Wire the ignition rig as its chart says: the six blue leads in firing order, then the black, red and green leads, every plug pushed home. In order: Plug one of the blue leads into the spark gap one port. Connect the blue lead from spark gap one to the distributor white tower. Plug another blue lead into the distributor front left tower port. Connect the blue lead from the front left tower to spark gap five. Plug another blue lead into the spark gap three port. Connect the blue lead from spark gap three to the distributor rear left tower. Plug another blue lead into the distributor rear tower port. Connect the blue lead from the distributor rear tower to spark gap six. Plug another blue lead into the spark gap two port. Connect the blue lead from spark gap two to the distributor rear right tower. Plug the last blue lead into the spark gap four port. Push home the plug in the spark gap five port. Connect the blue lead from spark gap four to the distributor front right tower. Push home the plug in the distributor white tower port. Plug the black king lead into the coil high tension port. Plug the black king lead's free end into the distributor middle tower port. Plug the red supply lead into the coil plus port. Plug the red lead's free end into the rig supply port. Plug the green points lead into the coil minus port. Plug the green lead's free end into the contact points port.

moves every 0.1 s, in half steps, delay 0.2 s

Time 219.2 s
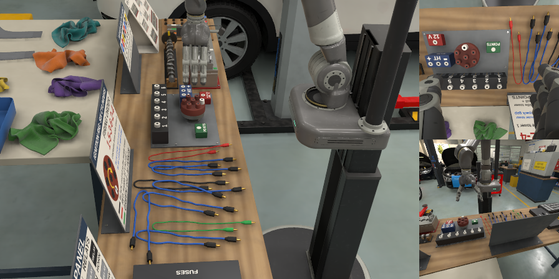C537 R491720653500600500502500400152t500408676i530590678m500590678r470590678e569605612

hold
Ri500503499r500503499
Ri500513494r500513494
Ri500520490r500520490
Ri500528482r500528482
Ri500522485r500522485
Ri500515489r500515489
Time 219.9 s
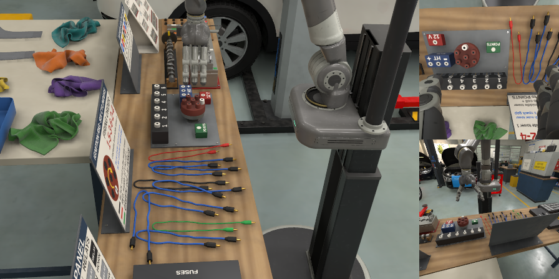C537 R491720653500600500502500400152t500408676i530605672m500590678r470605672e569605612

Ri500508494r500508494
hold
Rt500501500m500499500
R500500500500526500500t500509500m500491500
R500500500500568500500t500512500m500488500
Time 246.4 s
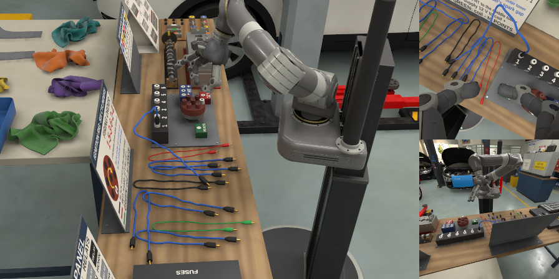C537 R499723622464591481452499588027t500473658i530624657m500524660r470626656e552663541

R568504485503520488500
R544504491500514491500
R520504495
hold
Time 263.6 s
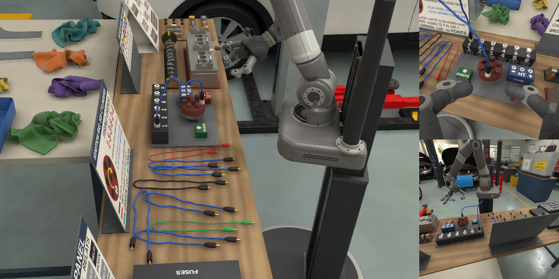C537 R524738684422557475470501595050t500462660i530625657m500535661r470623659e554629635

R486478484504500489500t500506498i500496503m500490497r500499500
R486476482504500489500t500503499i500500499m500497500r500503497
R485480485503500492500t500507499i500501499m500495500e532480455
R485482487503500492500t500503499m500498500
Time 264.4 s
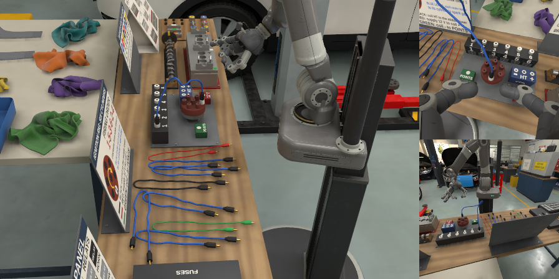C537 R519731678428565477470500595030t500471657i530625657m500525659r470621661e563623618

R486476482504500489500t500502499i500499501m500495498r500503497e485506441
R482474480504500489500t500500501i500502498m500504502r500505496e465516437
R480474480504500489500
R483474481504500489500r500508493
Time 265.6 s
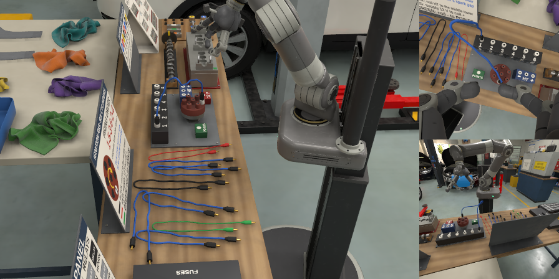C537 R502705660458590489471497596028t500473658i530622660m500524660r470625657e549640570

R506476410504514480500
R525490403502518484500
R536498399501522487500
R537502396501524487500
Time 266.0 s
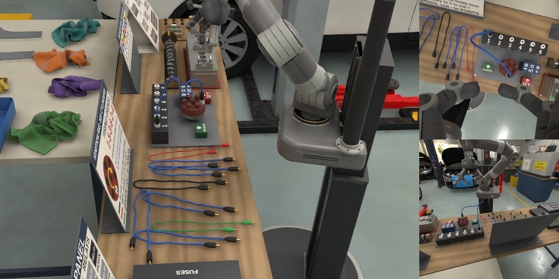C537 R499696643475597498477496597028t500473658i530622659m500524660r470625657e551650554

R537504396498522486500e548554435
R533514406497522484500e544548447
R528528420497520484500e540544458
R518550437496516486500
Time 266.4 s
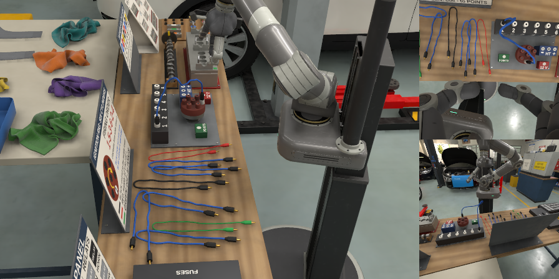C537 R507695620483599504494495600028t500473658i530622659m500524660r470625657e561663536

R511572456496514486500
R506588469498512486500
R503594472498512486500
R501594473497510488500
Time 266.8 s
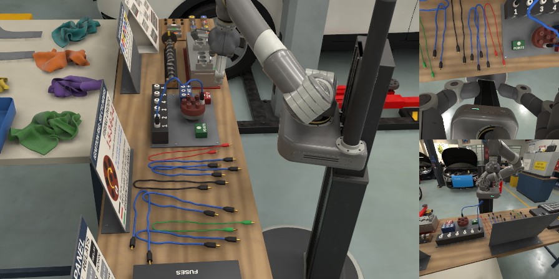C537 R512706606494600505507495600028t500473658i530622660m500524660r470625657e567676527

R502594475497510488500e486574482
R503594477497512488500
R502594475497512488500
R502592475498510490500
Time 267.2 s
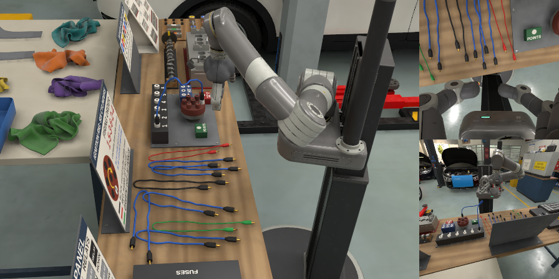C537 R513726600504600504515495599028t500473658i530622660m500524660r470625657e565692522

R502592475498510490500
R502594475498512490500
R503594477498512490500
R503586481496510491500e505550498
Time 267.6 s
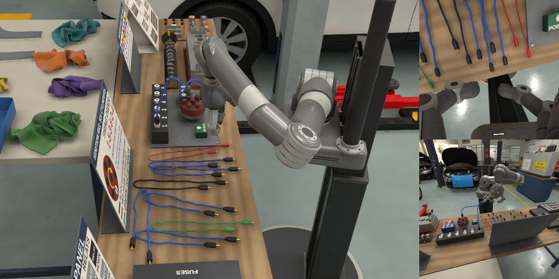C537 R513747594513599502523495597028t500473658i530622659m500524660r470625657e564708520

R502576484497506493500
R500556491498504496500
R501534497
R500516500
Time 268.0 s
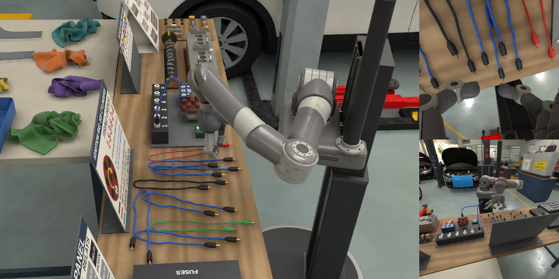C537 R514767589521598499530495595028t500473658i530622659m500524660r470625657e565721519

R500504500
hold
hold
R500512500498502495500
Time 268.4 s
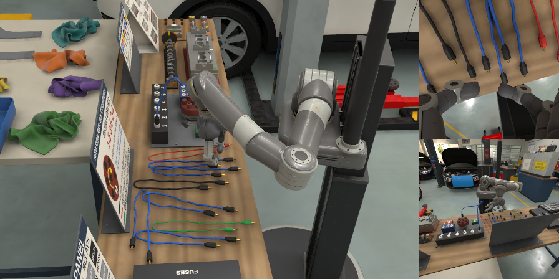C537 R514772589521598499531494595028t500473658i530622659m500524660r470625657e566725520

R498528501494502487500e475486507
R494546501491504480500e457472513
R494558501490504474500
R496558500491504475500
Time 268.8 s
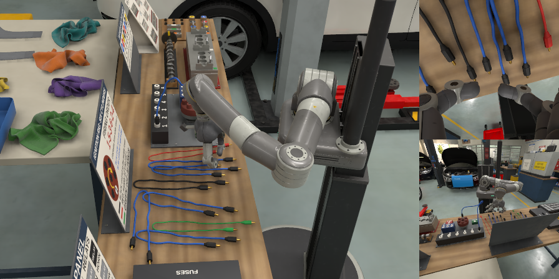C537 R514776589527596496532495595028t500473658i530622659m500524660r470625657e563724520

R497552499493504484500
R500542500497502493500
R501530502
R501520502
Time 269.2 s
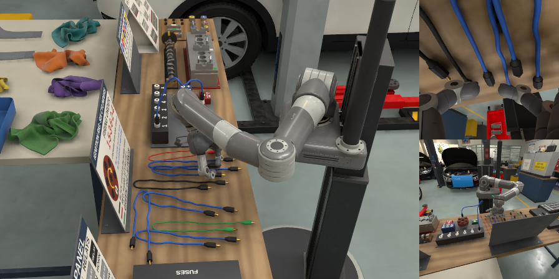C537 R513788588543590489534496594028t500473658i530622659m500524660r470625657e553722524

R500510500
R500504500i500502498
Ri500502498
Ri500503497
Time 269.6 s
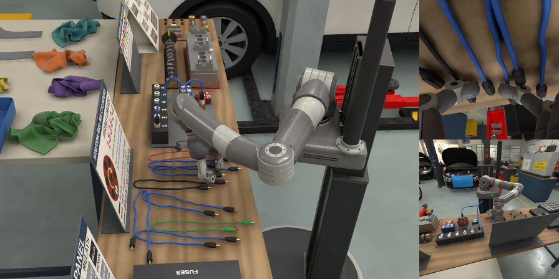C537 R513792588543590489534495594028t500473658i530622659m500524660r470625657e552726525

hold
Rt500503500m500497500
Rt500505500m500495500
hold
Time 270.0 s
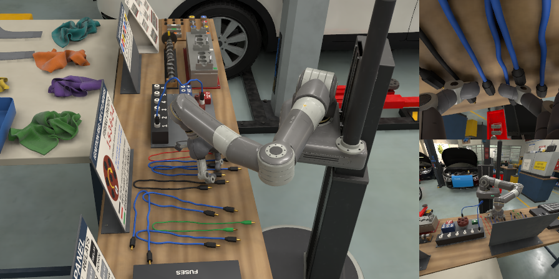C537 R513792589542590489534495594028t500473658i530622659m500524660r470625657e553726525

Rt500504500i500503498m500495500
Rt500503500m500495500
Rt500503500m500495500
Rt500503500m500495500
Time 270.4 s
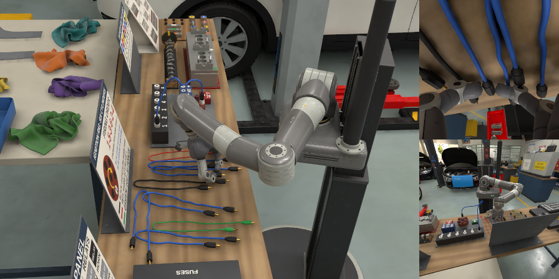C537 R513792588542590489534495594018t500478658i530623658m500519660r470625657e553726525

Rt500504500m500495500
Rt500501499m500497498r500499501
Rt500507496i500495504m500487493r500495504
Rt500513492i500493506m500478486r500493506
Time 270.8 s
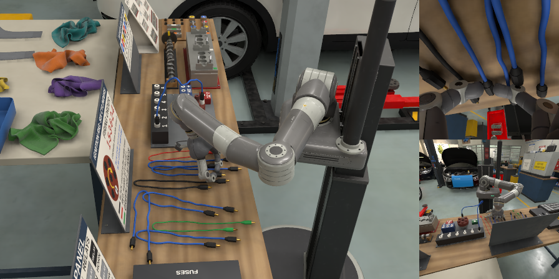C537 R513792588542590489534495594013t500480658i530624657m500516661r470625657e553726525

Rt500515492i500493506m500476485r500493506
Rt500515492i500492506r500492506
R500498500t500516491i500492506m500477486r500492506
R500492500r500492506
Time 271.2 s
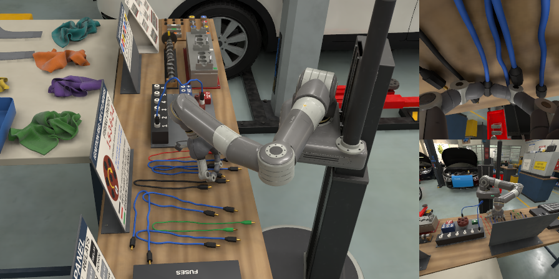C537 R513792589542590489534495594009t500481658i530621660m500513659r470618662e553726525

R500486500497500499500t500516490i500492506m500476485r500492505
R500480500t500517490i500492505r500492505
R500476500t500514492i500492505m500479488r500492505
R500478500t500511494i500492505m500485491r500492505
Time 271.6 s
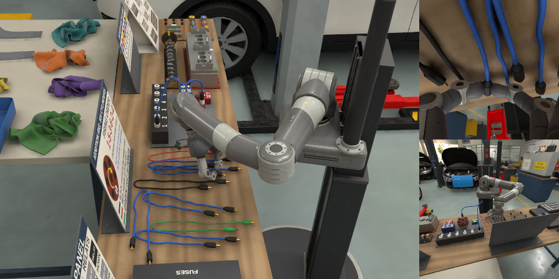C537 R513789588543590489534495594008t500481658i530613666m500513660r470609669e552725525

R500486500t500508496i500492505m500488494r500492505
Ri500492505r500495502
Ri500491504m500488493r500498501
Ri500492504
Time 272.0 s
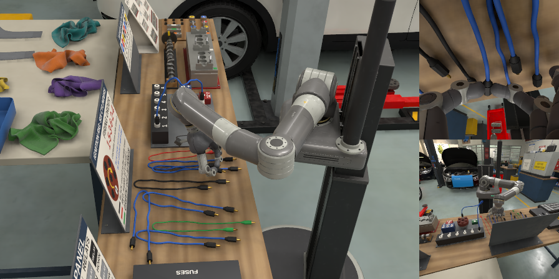C537 R513785588543590489534496594008t500481659i530604672m500513660r470600675e552720525

Rt500508495i500494503r500498500
R496490502r500499500
R492478501e493488503
R489456505501496502500r500498501
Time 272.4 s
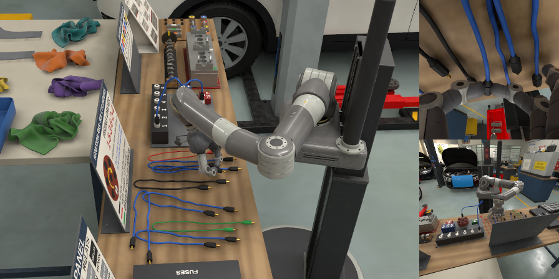C537 R513785588543590489534496594008t500481659i530595676m500513660r470597676e552720525

R492434512502492504500
R503416521501488508500
R515404528502482510500t500509495m500487492
R524398533503478512500e529426496
